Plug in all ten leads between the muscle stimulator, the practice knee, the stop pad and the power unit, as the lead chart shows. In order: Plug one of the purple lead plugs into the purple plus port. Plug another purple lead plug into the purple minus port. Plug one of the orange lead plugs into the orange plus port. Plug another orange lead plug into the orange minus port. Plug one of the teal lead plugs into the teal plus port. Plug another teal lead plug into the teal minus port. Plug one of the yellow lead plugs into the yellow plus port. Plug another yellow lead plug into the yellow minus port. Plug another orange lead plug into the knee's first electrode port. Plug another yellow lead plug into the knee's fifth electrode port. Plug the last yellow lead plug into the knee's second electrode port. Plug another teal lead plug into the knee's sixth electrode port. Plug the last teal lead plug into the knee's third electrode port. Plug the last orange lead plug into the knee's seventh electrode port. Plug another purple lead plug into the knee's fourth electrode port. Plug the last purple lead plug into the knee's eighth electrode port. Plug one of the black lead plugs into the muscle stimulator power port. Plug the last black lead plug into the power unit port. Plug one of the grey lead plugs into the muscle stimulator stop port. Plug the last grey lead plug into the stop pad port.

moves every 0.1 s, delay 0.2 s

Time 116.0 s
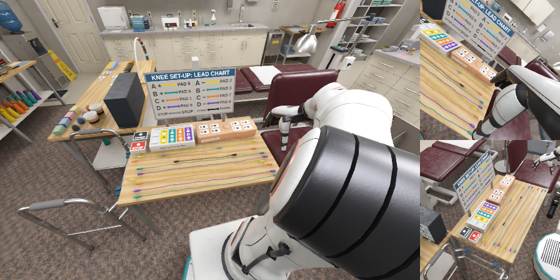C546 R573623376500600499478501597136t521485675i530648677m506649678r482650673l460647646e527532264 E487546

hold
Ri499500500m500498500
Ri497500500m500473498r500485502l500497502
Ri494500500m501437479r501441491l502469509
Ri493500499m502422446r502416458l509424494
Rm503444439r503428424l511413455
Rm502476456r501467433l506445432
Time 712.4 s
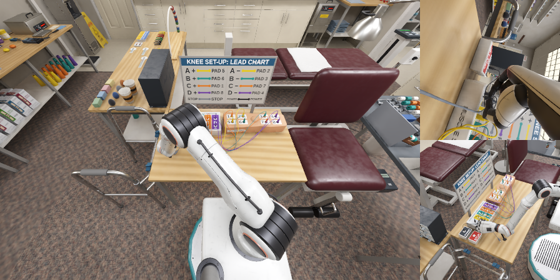C554 R454695424559537572424495565000t525552655i526581657m509565589r486562579l468560572e482579319 E500554

Rt499497500i499505499m500497510r500498504l500498503
Rm500497511r500497509l500498506
Ri500501500m499500509r500499506l501499504
R501495500500499501500i500499500m499500506l502497505
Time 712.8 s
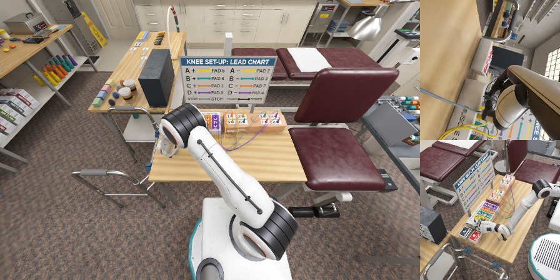C554 R454695424559537572424495565003t525549654i525584657m509563592r486560582l469558574e482579319 E500554

R500490501r500500503l502498504
R500486502500499501500m500500503r500500503l501498504
R500486501500499501500r500500503l500500503
R501490499500499501500r500500503
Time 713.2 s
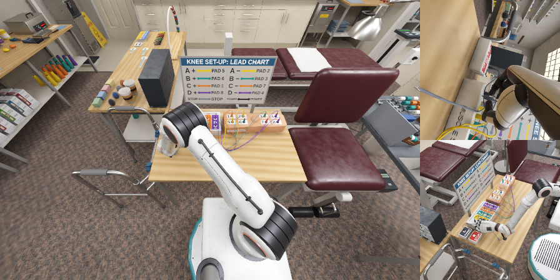C554 R454694424558538572423495564005t525548655i525587657m509561603r486558589l470555580e483578318 E500554

R501494499500499501500r500499502l500501502
Rr500499502
hold
hold
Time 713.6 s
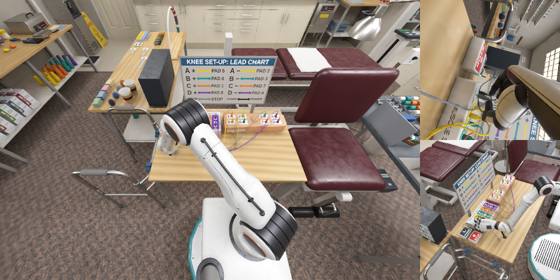C554 R454689424556539573422494563005t525548655i525587657m509561605r486558593l470555584e484574318 E500554

hold
Rt500504500i501495500
R501500499
Rt500504500i501495500
Rt500503500i500495500
Rt500503500i500495500
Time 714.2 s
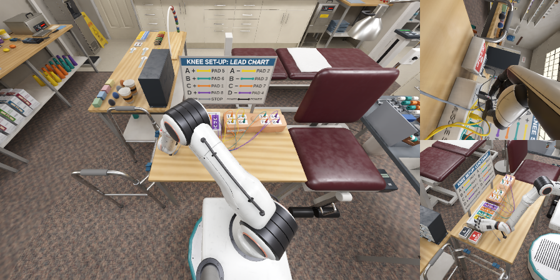C554 R454690424556539573422494563000t525551655i526583657m509561605r486557594l470555585e484574318 E500554

Rt500503500i500495500
Rt500504500i501495500
R500500499t500504500
R500502498t500500499i500498499
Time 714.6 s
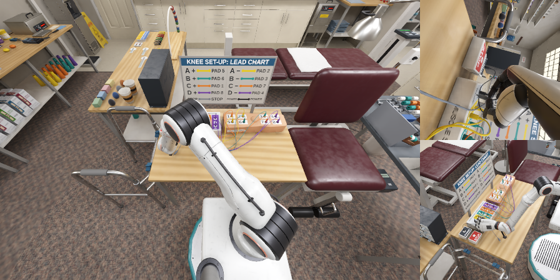C554 R454690424556539573422494563000t525554655i526579657m509561605r486557594l470555585e484575318 E500554

R501504498t501504498i501495497m500500499r500500498l501500499
R502506497m500500497r500500497l501501498
R502508496i501495498r500501496l500501497
R503510495t501505498i500494498m500500497
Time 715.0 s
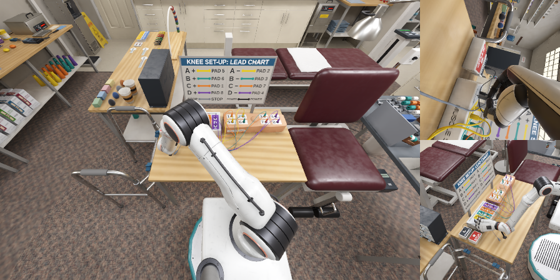C554 R453690424556538573422494563000t524555655i526576657m509561605r486557594l470555584e484575318 E500554

R503512494m500500497r500501497l500500498
R503510497t501506497i501493497l501500498
R504509499t501504498i501494497m500500498
hold
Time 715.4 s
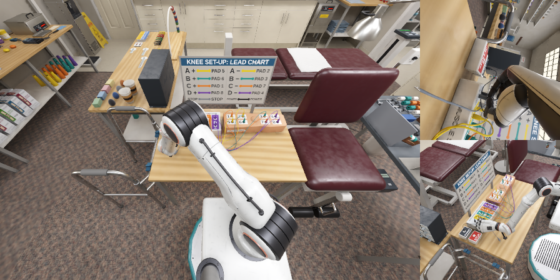C554 R453692424556538574422493562000t524556655i526576658m509562601r486558590l469556581e483576318 E500554

R504508497
hold
hold
hold
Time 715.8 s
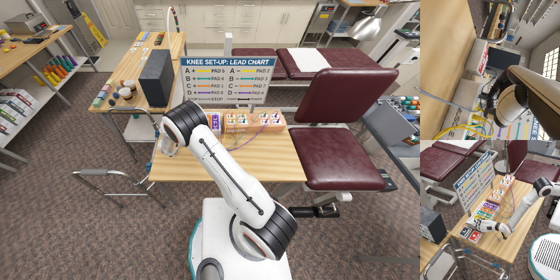C554 R453692424556538574422493562000t524556655i526577658m509562599r486558588l470556580e483576319 E500554

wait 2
R503504500t501503499i501496498m500500501r500500501l500500501
R501500500t501499499i500500498m500500503r500499503l500500502
R496495493499499499500t501495500i500506499r500499504
R491490484499497500500t501493500i499508499m500500503l500500503
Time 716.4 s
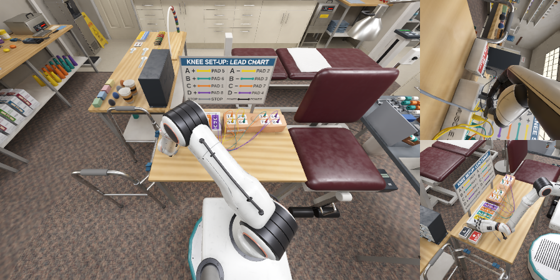C554 R453692424556539573422494563000t524556655i526576657m509562600r486558589l470556580e483576318 E500554

R491485477494496503500m499500503r499500503
R495485476488497505500m499500503
R499488480485499507500l501499501
R501493484484500509500
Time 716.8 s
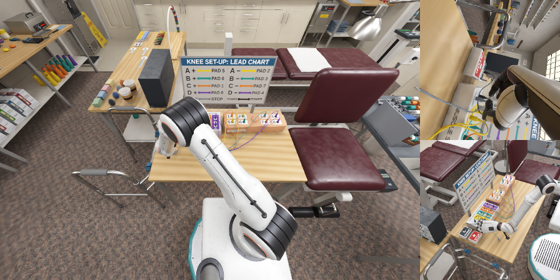C554 R450688417552545573420496559002t525550655i526584656m509561604r486557593l469556584e484570314 E500554

R503494485483500509500
R504495486483500509500
R503496486483500510500
R504497486483500510500
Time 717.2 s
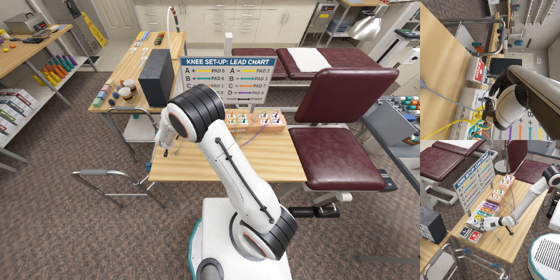C554 R450687409545566560419501559003t525549655i525585656m508561605r486557594l470555584e492558309 E500554

R504498486483499510500
R505498487483499511500
R505499487483500511500i501500500
R505500486483500510500
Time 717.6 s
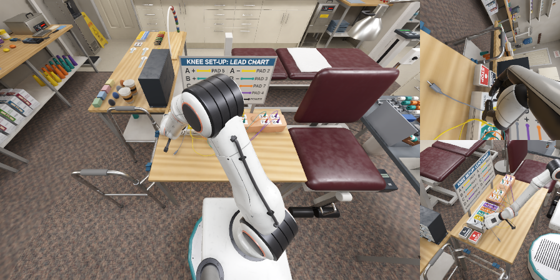C554 R450687402534584542418504558003t525549655i525585656m508561605r486557594l470555584e500551307 E500554

R504501487484499510500
R505503487484499511500
R505504488484500511500i499499500
R505506489484500511500
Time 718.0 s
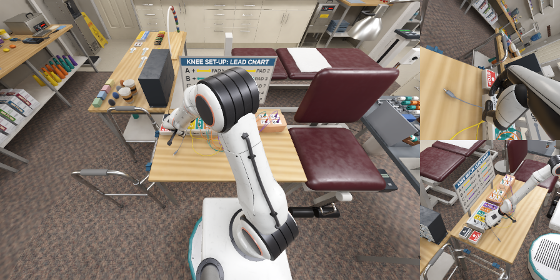C554 R451688395520596521417505556003t525549655i526585656m508562605r486557594l470555584e507548308 E500554

R505507490484500511500
R505508491484500512500
R504510492484500512500
R503511495485500512500
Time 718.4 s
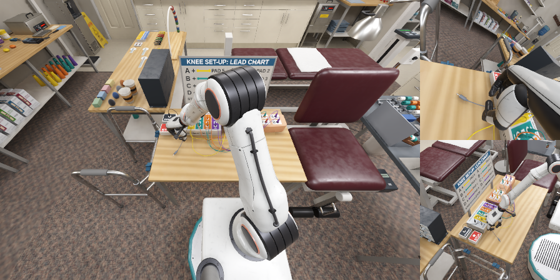C554 R451692389504600498416505554003t525549655i526584656m508561605r486557594l470555584e511550312 E500554

R504513496486501513500
R504514497486501513500
R503516499487501512500
R503518500488501510500
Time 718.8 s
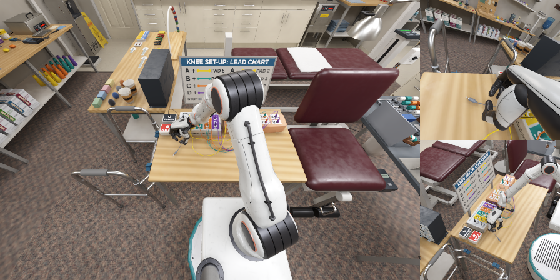C554 R451696386489597479416502554003t525549655i526584656m508561605r486557594l470555584e514556322 E500554

R502519499492501506500
R502517499496501503500
R501510499
Ri501500500
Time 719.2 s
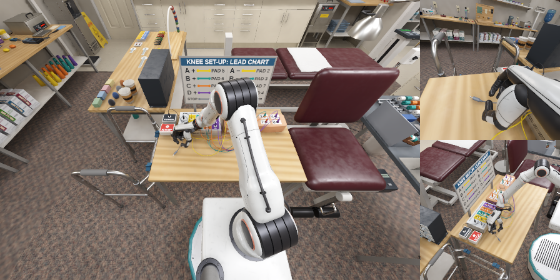C555 R451705384476590463416500554003t525549655i526584656m508561605r486557594l470555584e516567332 E500554

hold
hold
Ri499500500
hold
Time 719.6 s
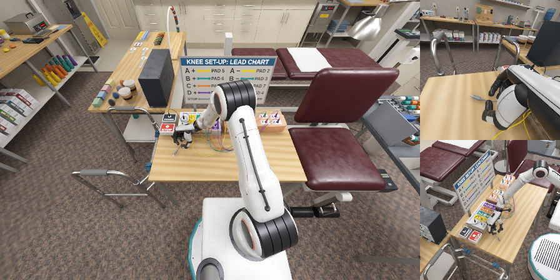C554 R451707384475589462416500555003t525549655i527584657m508561605r486557594l470555584e516570333 E500554

hold
R494505492
R486511485
R482516481
R485517483500501500500
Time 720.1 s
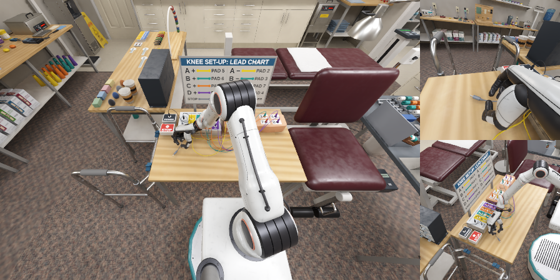C554 R450707383475589463416500555003t525549655i526584657m508561605r486557594l470555584e515570333 E500554

R491516489
R497513496
R500507499
Rt499500501
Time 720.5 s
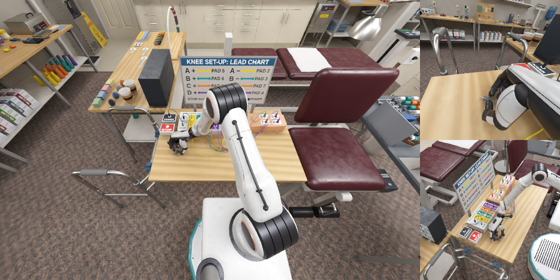C554 R444715377475589462417500555003t525549655i526584657m508561605r486557594l470555584e511573334 E500554

hold
Rt498500501
hold
Rt498504501i500496501
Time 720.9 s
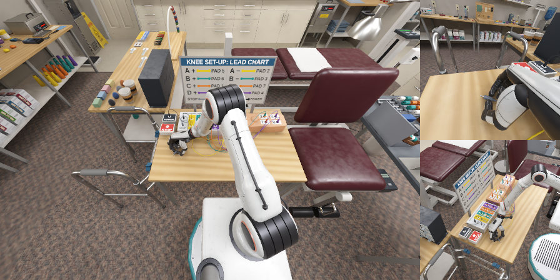C554 R443716377475589462417500555002t526549654i526584656m508561605r486557594l470555584e510574334 E500554

hold
Ri500496501
Rt499499500i499500500
Rt499501499i500498499m500500499r500500499l500500499
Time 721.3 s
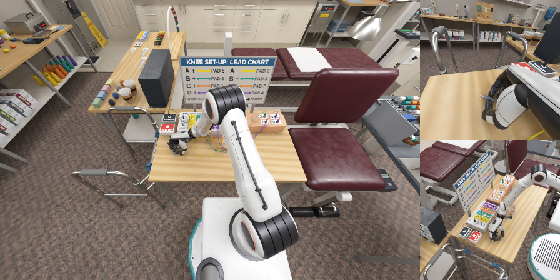C554 R443716377475589463417500556000t526551654i526581657m508561605r486557594l470555584e510574334 E500554

Rt499503498i500496498m501500495r500500496l500500496
Rt499503499l501500496
Rm500500495r500500496l501501496
Rm500500495r500500496l501501496
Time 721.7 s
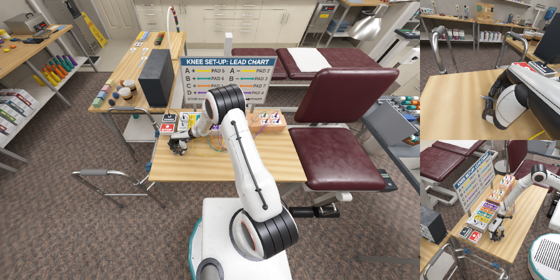C554 R443716377475589463417500555000t526551654i526580656m509561604r486557593l470555583e510574334 E500554

hold
Rm500500496r500501496l501501497
Rm500500496r500501496l500501497
R501497498t500508497i502492496m500501497l500501498
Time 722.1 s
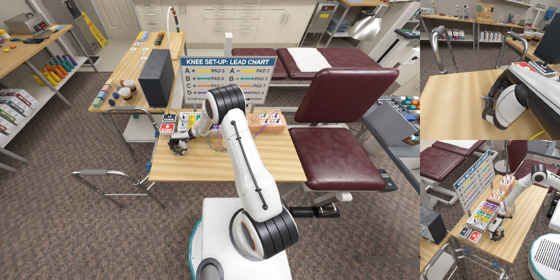C554 R443716377475589463417500555000t526552653i526580656m509562598r486557588l470556578e510574334 E500554

R501491498501500500500t501515494i503486493r500502498
R500481499503499500500t502518492i504483491m500502498r500502498l500501499
R500473500505498498500t501514494i502487494m500501497r500501497l500501498
R499472501508496495500t502516492i503486492m500501497r499501497
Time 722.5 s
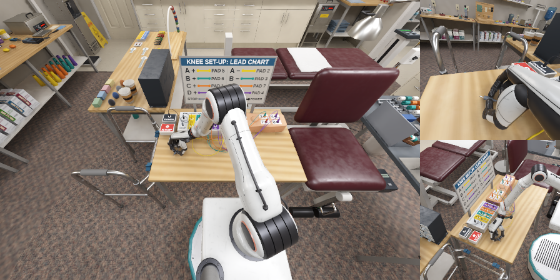C555 R444715377475590463417500555000t525553654i527579656m509562593r486558584l470558575e510573333 E500554

R498475501511495491500t502517491i504484491r499501498l500501498
R497477502513494489500t502519490i503483489r499502498
R497480502513494489500m500500499
R496481504514495490500t505520489i494485491
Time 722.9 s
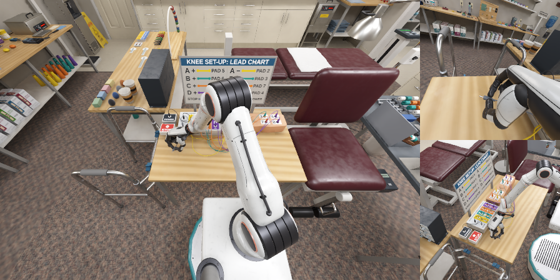C554 R443704378484595473414500551000t525553654i532579656m509564590r486559581l469559573e510562325 E500554

R496482504514495490500i502482490
R495483505514495490500
R494484507514496491500
R493484509515496491500
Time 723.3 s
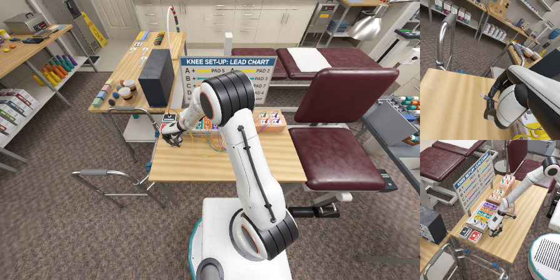C554 R442697381500600493411503545000t522554654i526578656m509564589r485561580l469560572e508554316 E500554

R493486510516496491500t506518491i504483490
R493488511516496492500t506519490i504482489
R492489512516496492500t506520490i504481489
R491490514517496492500t506518491i504483490r500501499
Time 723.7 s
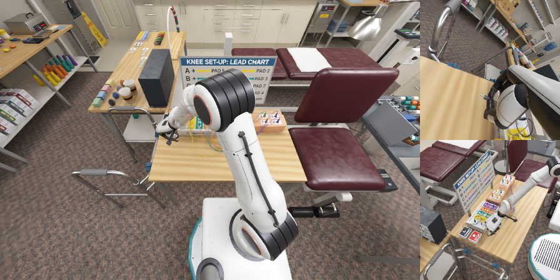C554 R440690387513598516409506540000t522554654i526578657m509564589r485561580l469560572e505550309 E500554

R491492515516497493500t506519490i504482489
R491494516516497493500t506520490
R490495516517497494500
R490496517518497494500i504481488
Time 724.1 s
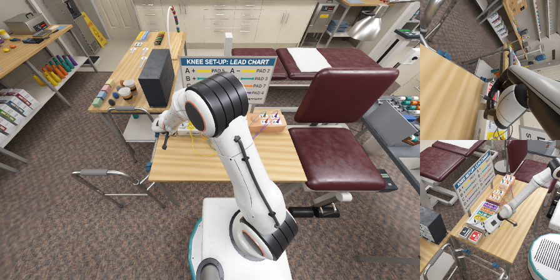C554 R437686395523589539407507537000t523554654i526578657m509564589r485561579l469560572e502550306 E500554

R490497517517496495500
R490498518517496495500
R491500518518496496500
R491502518518496497500
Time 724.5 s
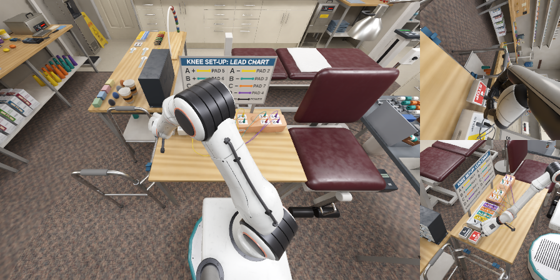C554 R432683404527575561406507534000t523554654i526578657m509564589r486561579l469560572e496553306 E500554

R491503519518496497500
R492505521518496497500
R493507521518496498500
R495511521515496499500
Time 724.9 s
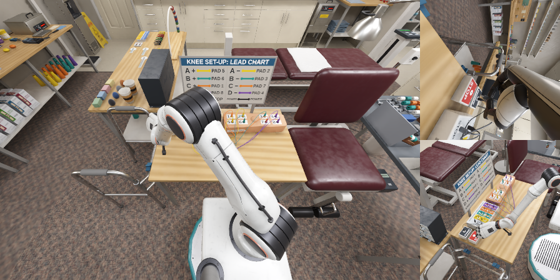C554 R428683414527555579405504530000t523554654i527578657m509564589r486561579l469560572e489561310 E500554

R498515521511498499500
R501516519507499500500
R503514513503500500500
R503508507
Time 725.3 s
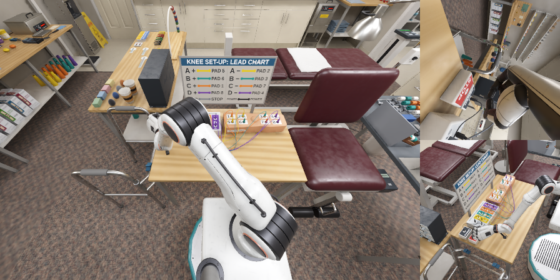C554 R424686424524536590403500526000t523554654i527578657m509564589r486561579l469560572e484573316 E500554

Rt506519490
Rt506515493i503485491m500501499l500500499
Rt505510495i501489494m500501498r500501498l500501499
Rt504509496i499491494m500501499r500501499
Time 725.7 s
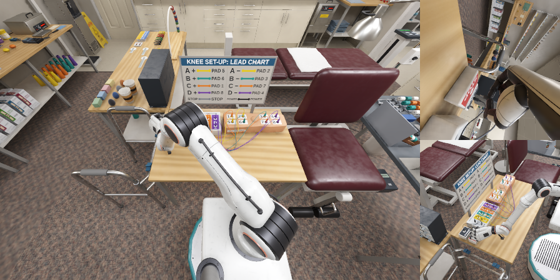C554 R425690427525534591404500526000t523554654i527578657m509564589r486561579l469560572e483579319 E500554

Ri497490494l501500500
Ri502491495m500500501r500500501
hold
hold
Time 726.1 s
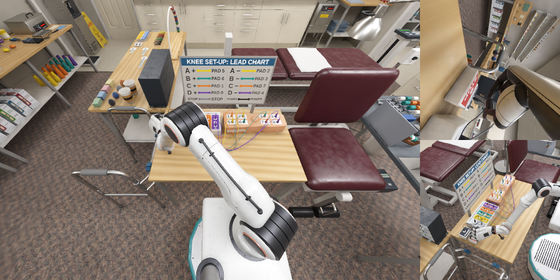C554 R425690428524534591403500526000t525553655i526578657m509565588r486562578l468560571e483579319 E500554

R501503499
R501508499501500500500
R502510499
R502509498501500501500
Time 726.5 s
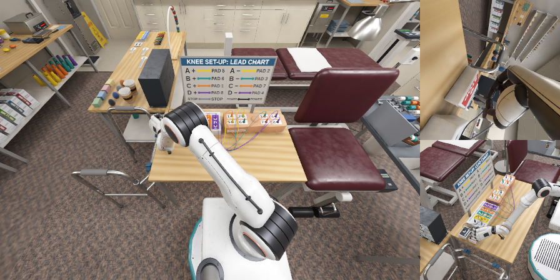C554 R425691428524534591403500526000t525553655i527578657m509565588r486562579l469560571e483579320 E500554

R501506499
R500507499501500500500
R501506499
R501505499
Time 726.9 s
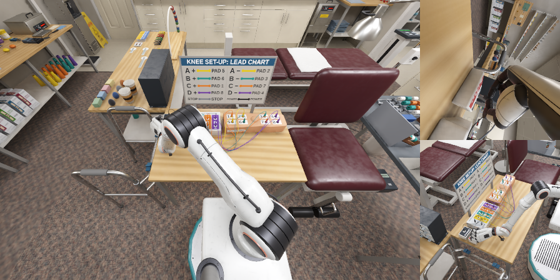C554 R425695427524533591404498526000t525553655i527578657m509565588r486562579l469560571e482583321 E500554

R501503499
Rt503511495i501490494l501500501
Rt503513494i501488493m500499501
Rt504515493i502486492
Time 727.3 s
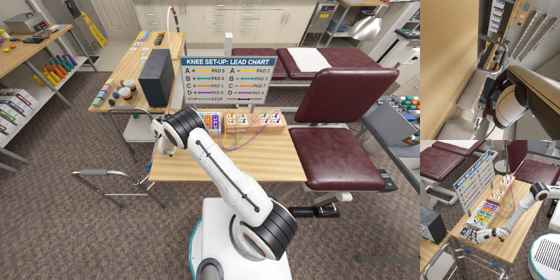C554 R425698428524532592404498526000t525553655i527578657m509565588r486562579l469560571e481585321 E500554

Rt504517491i503485491
Rt505519490i504483489
Rt505520489i504482488
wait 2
R501500498500500499500
R501501498500500498500
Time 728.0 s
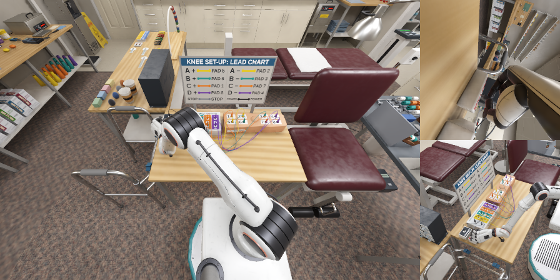C554 R425698428524532592403499526000t525553655i526578657m509564589r486562579l469560572e481585321 E500554

R500502498500500497500
R500502499
R501502499500500499500
R502503498
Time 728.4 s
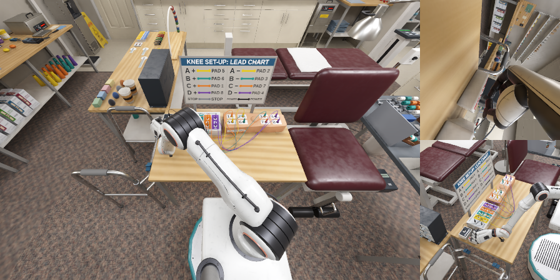C554 R425698427525531592403502526000t525553655i526578657m509564589r486562579l469560572e481585321 E500554

hold
R501504498
R502504498500500499500
R502502498
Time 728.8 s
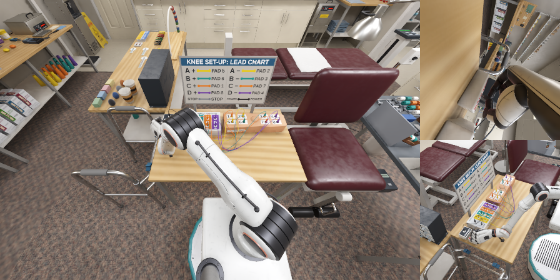C554 R425698428525531592403502526000t525553655i526578657m509564589r486562579l469560572e480586321 E500554

hold
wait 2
Rt503513494i503487493
Rt501503499i501497499
Rt500499500i500501500
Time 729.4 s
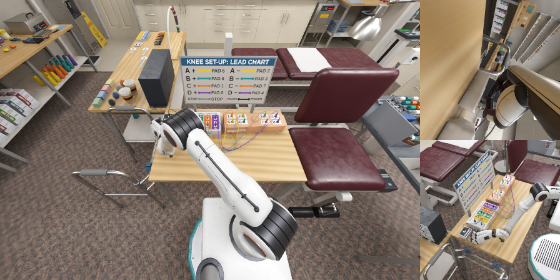C554 R425699427525530592403502526000t525553655i526578657m509564589r486562579l469560572e480586321 E500554

Rt500498500i499501500
Rt500497500i499502500
Rt500497500i499502500
Rt500496500i499506499m500499504r500499502l500499502
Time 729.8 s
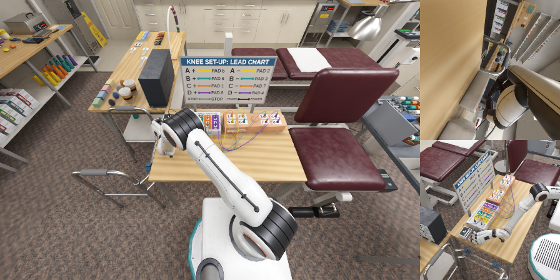C554 R425699427526531592403503526000t525552655i526580657m509564589r486562579l469560572e480586321 E500554

Ri499506499m500499508r500497508l501497507
Rm500499508r500498505l500498505
Ri500501500m499500509r500497509l501498507
R500497500500500501500i500499500m499499508r500498507l500500504
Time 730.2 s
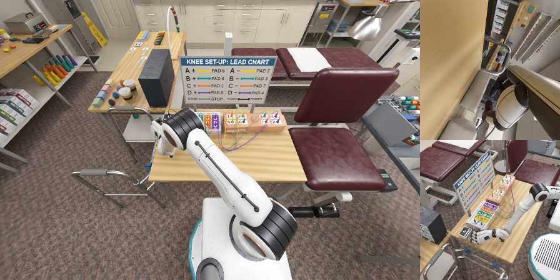C554 R425700427526531592403503526005t525548655i525586656m509562595r486559584l469558576e480586321 E500554

R500492501498500504500m500498505l500500502
R500487501496501507500m500500503r500500503l500500502
R501486500496501507500m500501502r500500502
R502489499497500505500i500499500
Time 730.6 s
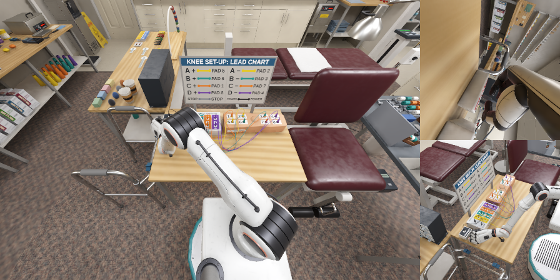C554 R425698428525533591404499526005t525547655i525587656m509561603r486557592l469557581e481585321 E500554

R502494500498500503500l501499502
hold
Rm500500501
hold
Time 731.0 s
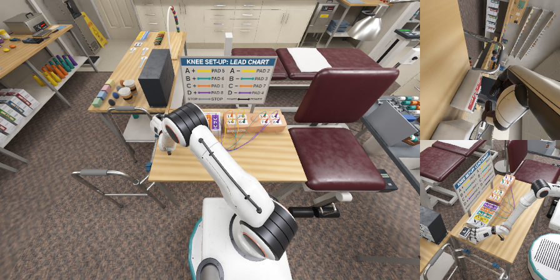C554 R425695428523539589404494527005t525547655i525586657m509562605r486557594l469556583e483581321 E500554

hold
R500499499t500504500i501496500
R499499499t500505500i501495500
hold
Rt500503500i500495500
Rt500503500i500495500
